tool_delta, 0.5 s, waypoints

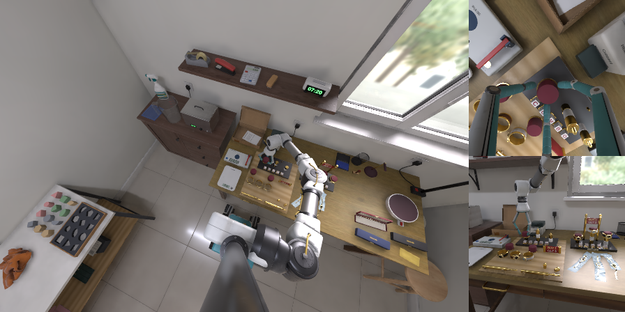R 255 1178 519, 0 100 0, 100 0 1, 54, tips 0 -33 199, 29 17 199, -29 17 199. Base. Camera 1257, 0 91 42, 100 0 0

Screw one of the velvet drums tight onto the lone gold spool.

R498501500500500407501t500500500i501501500m500500500
